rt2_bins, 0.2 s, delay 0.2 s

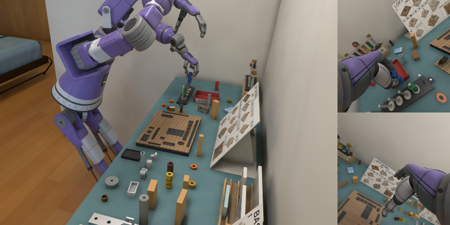R 462 -26 1304, 0 0 -100, 100 0 0, 96, tips 15 -12 123, 21 106 124, 4 106 125, -13 107 122. L 412 382 964, -1 0 -100, -100 9 0, 14, tips 14 -34 123, 24 -63 125, 5 -63 124, -10 -43 56. Base. Camera 688 -1196 1552, -21 86 -47, 96 27 6

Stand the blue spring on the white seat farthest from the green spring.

0 128 128 128 128 128 128 0 128 128 128 128 128 128 128 128 128 128 128 128 123 163 130 129 128 134 255 128 128 128 128 128 128 128 128 128 128 128 128 128 128 128
